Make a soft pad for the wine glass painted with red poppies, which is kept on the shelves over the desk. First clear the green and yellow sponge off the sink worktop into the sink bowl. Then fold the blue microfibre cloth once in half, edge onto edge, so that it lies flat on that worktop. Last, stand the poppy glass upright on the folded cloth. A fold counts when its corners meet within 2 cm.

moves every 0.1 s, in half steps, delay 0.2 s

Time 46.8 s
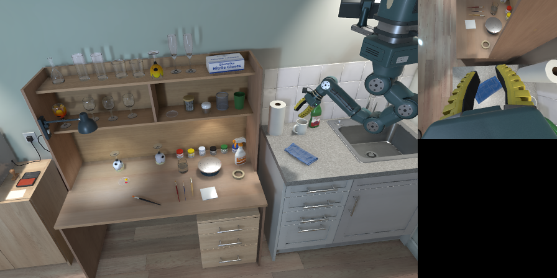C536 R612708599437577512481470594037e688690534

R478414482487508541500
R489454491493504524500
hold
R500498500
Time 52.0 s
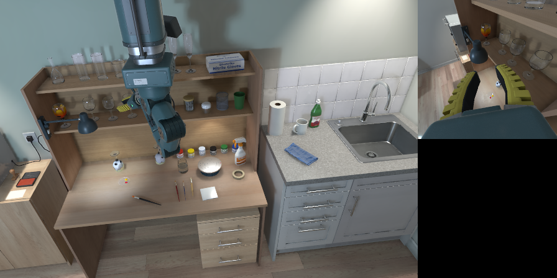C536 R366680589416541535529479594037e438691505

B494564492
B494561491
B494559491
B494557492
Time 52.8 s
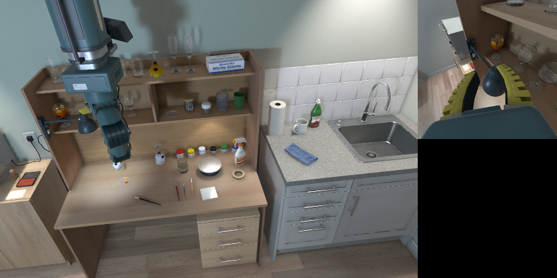C536 R316680587418541539533479592037e384691500

B494543494
B495540494
B495537495
B495534496
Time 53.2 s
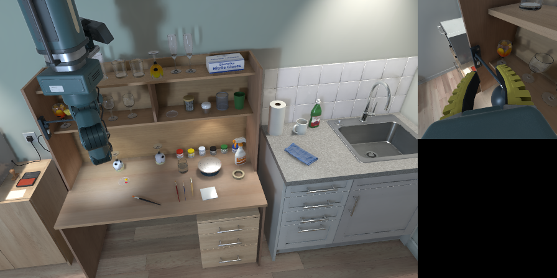C536 R298680586419541541535479591037e363691498

B495531496
B495527496
B496524496
B497521497
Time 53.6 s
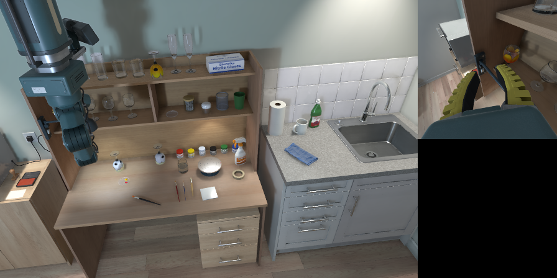C536 R284680586419541542536479591037e348691496

B497517498
B497513498
B498510499
B499507499
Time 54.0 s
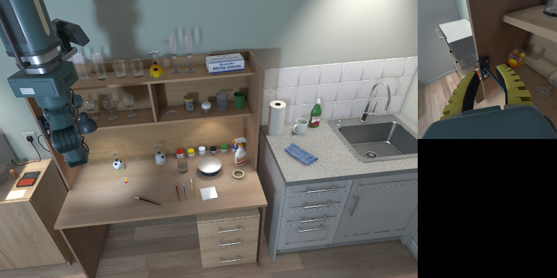C536 R275680586419541543537479590037e338691495

hold
hold
hold
hold
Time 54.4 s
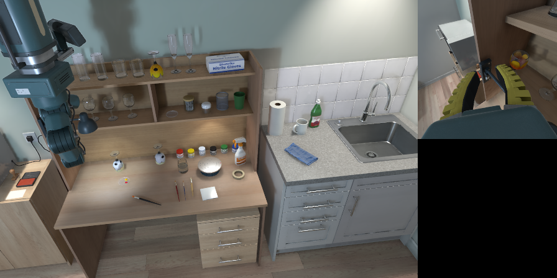C536 R272680585420541543537479590037e335691495

R496496523
R491492551499500497500
R486496571504500493500
R488508576507500488500
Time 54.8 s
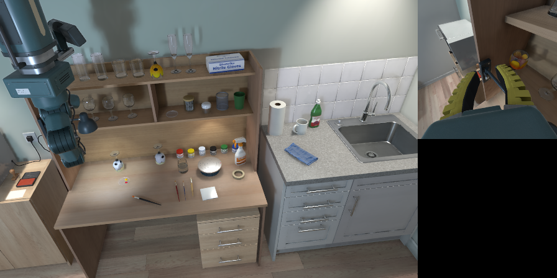C536 R272680586420541543537479590037e334691497

R492522569511500485500
R495530555512500484500
R498524531
hold
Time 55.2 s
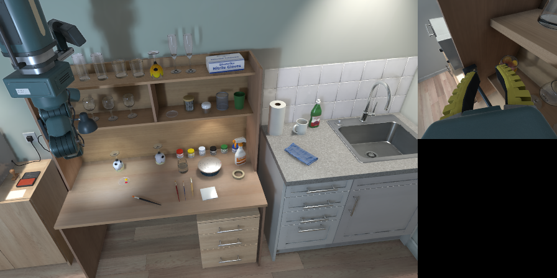C536 R269681603423545544535472589037e328691511

hold
R500500500501500498500
hold
R499504502
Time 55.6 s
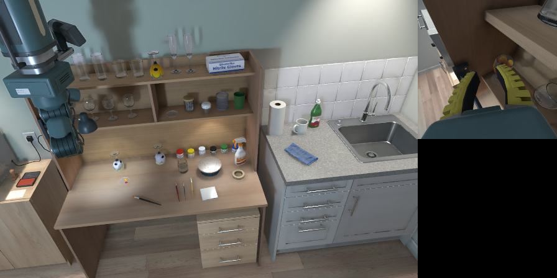C536 R269684607425547546534468589037e327691514

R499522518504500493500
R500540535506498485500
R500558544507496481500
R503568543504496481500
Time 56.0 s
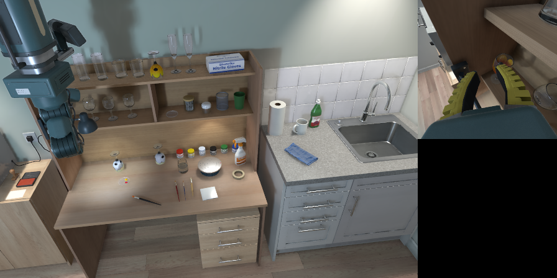C536 R269685607425548546533467588037e326691515

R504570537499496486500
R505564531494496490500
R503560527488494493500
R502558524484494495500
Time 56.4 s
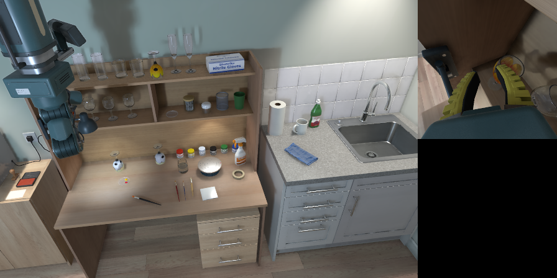C536 R269698616430556545526460588037e324692521

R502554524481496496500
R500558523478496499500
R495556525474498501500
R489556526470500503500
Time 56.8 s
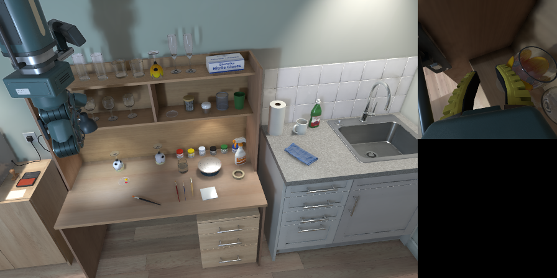C536 R270711622431563537520468592037e322692529

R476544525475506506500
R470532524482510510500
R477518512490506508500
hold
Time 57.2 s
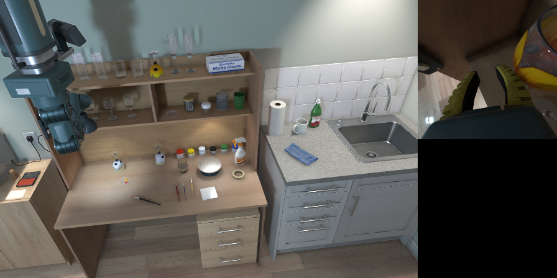C536 R268723628430568523519487597037e319690540

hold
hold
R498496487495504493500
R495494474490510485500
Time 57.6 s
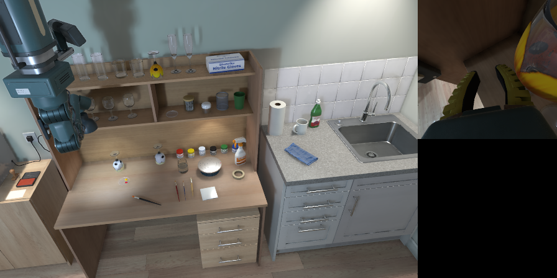C536 R264726630428566522523494597037e318690542

R491496476490518485500
R488498486491524488500
R486500496493528491500
R485500503494528494500
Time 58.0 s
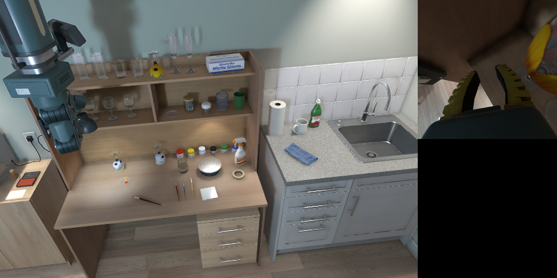C536 R263725626435572523530497595037e317690539

R485502505496530495500
R485502510496530495500
R487504511497530498500
R487502514498530499500
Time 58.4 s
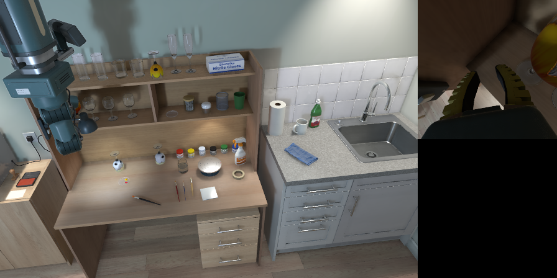C536 R260725626445577532550499587037e314690536

R491504507498518499500
R495498504500506500500
R500498500
hold
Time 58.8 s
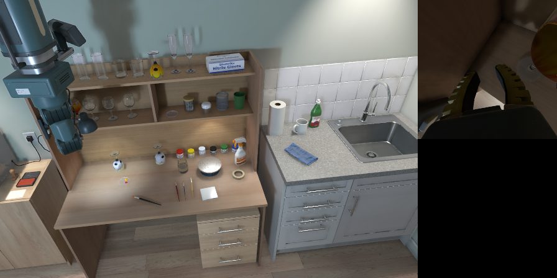C536 R257726628453578540565500576037e312690535

hold
R502500501
R504500500 B500502500
R507500500 B500503500
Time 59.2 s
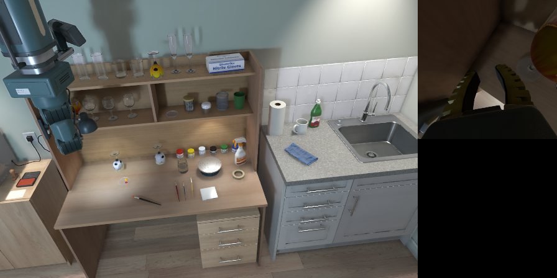C536 R257726628453578541565500576037e312690535

R507500500 B499504500
R512502500 B499505500
R513502501 B499507500
R517500503 B499508500
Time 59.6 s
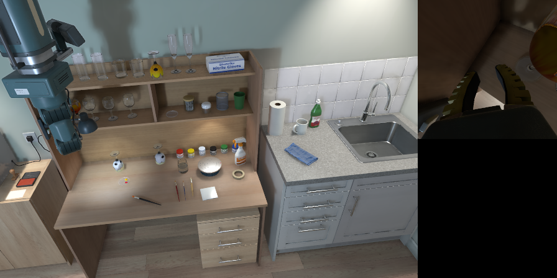C536 R257726628453578541565500576037e311690535

R518500501 B498509500
R520498502 B498509500
R522500501 B499510500
R526500504 B498512500
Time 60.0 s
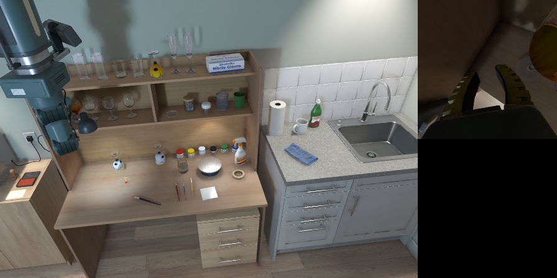C536 R257726628453578541565500576037e309691534

R524502502 B497513500
R525500501 B498513500
R530498504 B498514500
R531500502 B497515500
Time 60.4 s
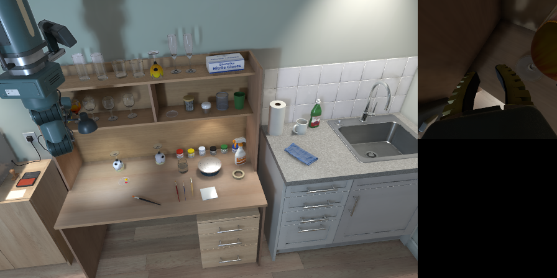C536 R257726628453578541565500576037e306691533

R531502502 B497515500
R532500505 B498515500
R533500503 B497516500
R533500503 B497517500
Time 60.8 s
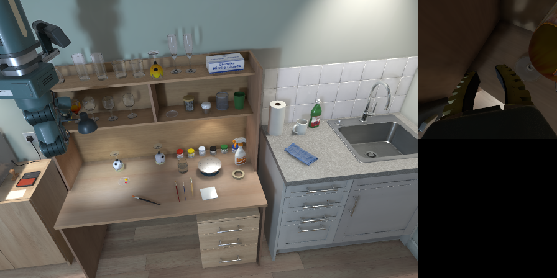C536 R258726628453578541565500576037e302691532

R534502501 B497517500
R534498506 B497517500
R537500501 B497517501
R536498505 B497517501
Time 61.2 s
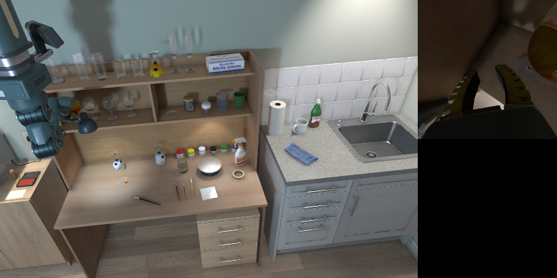C536 R258726628453578541565500576037e297691531

R534502501 B497516500
R533500503 B497516500
R533500503 B497516500
R533500503 B497516500
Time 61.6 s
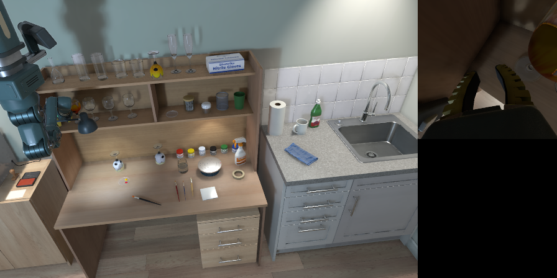C536 R258726628453578541565500576037e292691530

R533500503 B498516500
R531500502 B498515500
R528500503 B497514500
R528502500 B497514500
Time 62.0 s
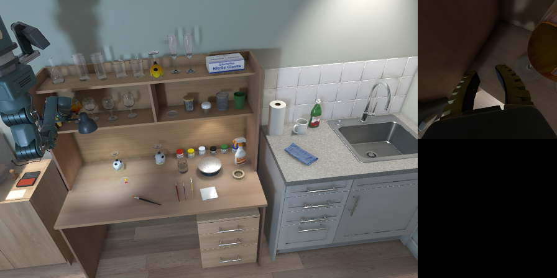C536 R258726629453578541565500576037e287691530

R526500504 B498513500
R524500502 B498512500
R524500502 B498511500
R520500502 B498510500
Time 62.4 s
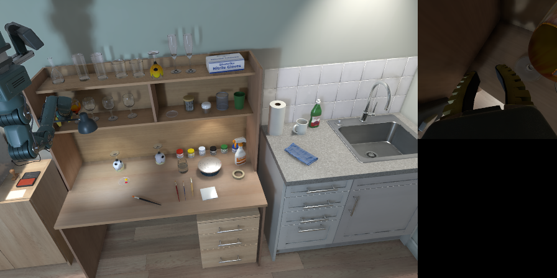C536 R258726628453578541565500576037e282691530

R519500504 B499509500
R516502500 B499508500
R515498502 B498507500
R513500501 B499506500
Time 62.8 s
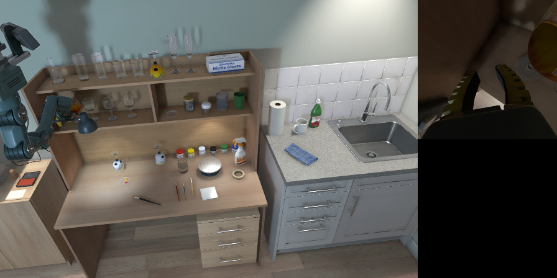C536 R258726628453578540565500576037e279691530

R510498503 B500505500
R506500501 B499504500
hold
R503500499
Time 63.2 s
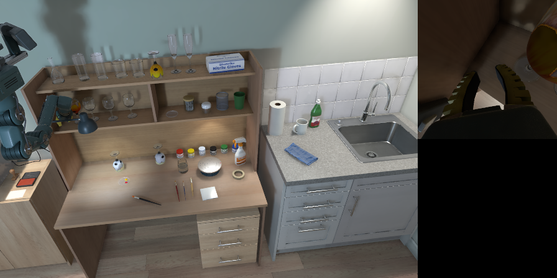C536 R258726629453578541565500576037e277691531

hold
hold
hold
R523498504499510497500
R545498510499522497500
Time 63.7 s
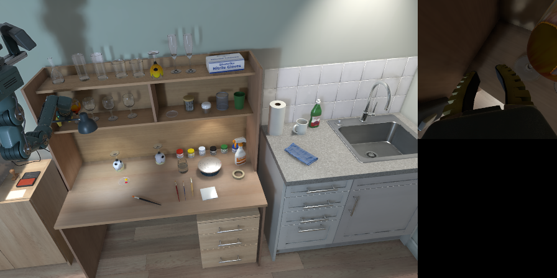C536 R258726628453578541565500576037e276691530

R556498515499526497500
R554496515498528499500
R544494519497530501500
R531496523499532502500
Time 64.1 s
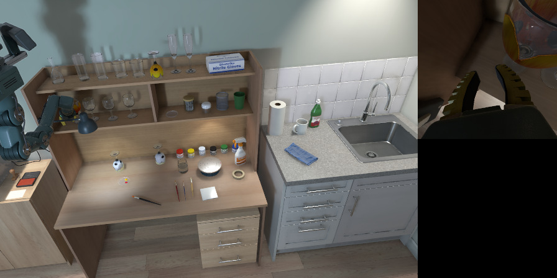C536 R266726630459579546574499567037e277691530

R514500524503534502500
R504504521509532501500
R508506521513530501500
R519504523516526500500
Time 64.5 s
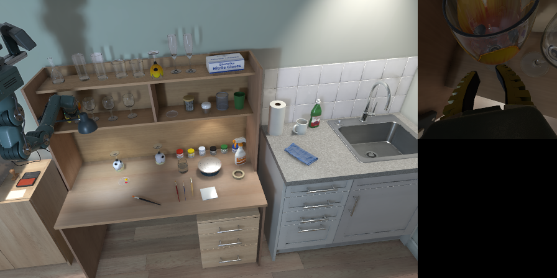C536 R273725635470579554588501548037e277691530

R515504514512516500500
hold
hold
hold
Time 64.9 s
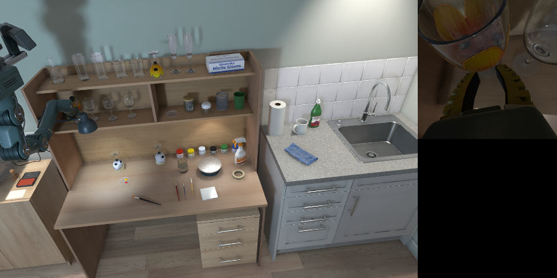C536 R276726639480573565595498531037e276694527

R493506519505500503500
R489510538510502506500
R486510543514502508500
R489508535512502507500
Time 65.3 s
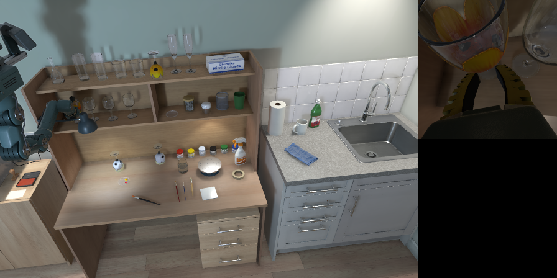C536 R275726640480572567595498531037e276694528

R493506519507502504500
hold
hold
R499500502
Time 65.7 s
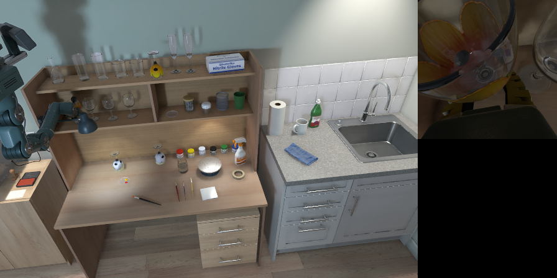C536 R273728647478566572596500530037e276695531

hold
R500500500
R501500498500500500463
hold
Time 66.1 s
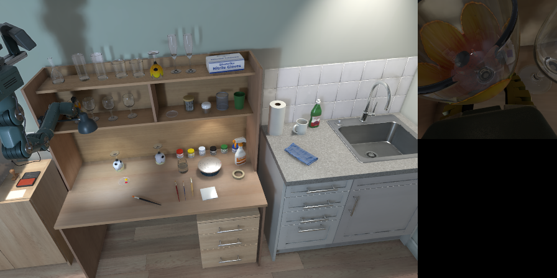C536 R273728648478565572596500529037e276695531

R500500500
hold
hold
hold
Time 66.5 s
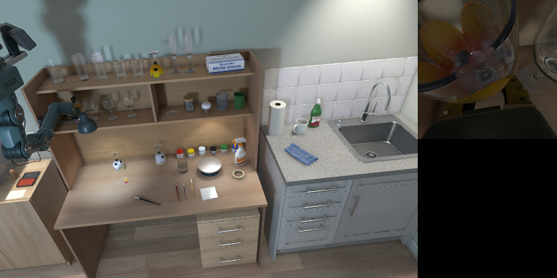C536 R273728648478565573596500529011e276695531

hold
hold
R499486502
R493470500500496500500
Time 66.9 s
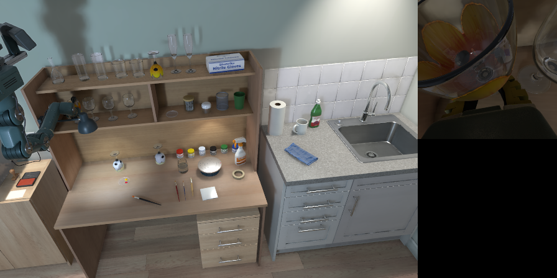C536 R273728648478565573596500529008e276695531

R469458493502484501500
R445464484500472500500
R440478479502466497500
R449484480504464493500
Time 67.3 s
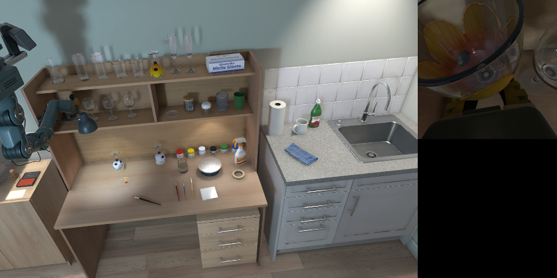C536 R272724648476565572595500532008e276694531

R464494479506464490500
R476498481508464486500
R491504481512466484500
R500504479515470483500
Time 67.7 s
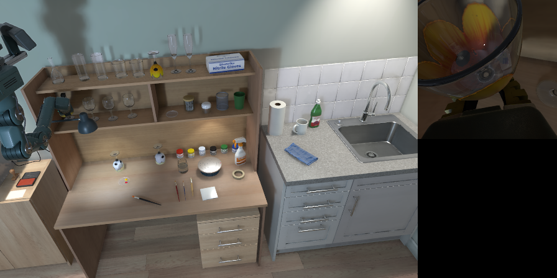C536 R259719642460565565582494557008e275693531

R509502477516472481500
R512496475517470482500
R516482465517470487500
R515468458518472490500
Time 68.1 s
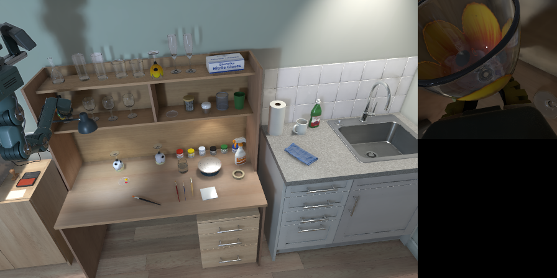C536 R259720638454564561565477572008e276694528

R510456455515474495500
R506450455512478500500
R505446456509484505500
R504446458507488509500
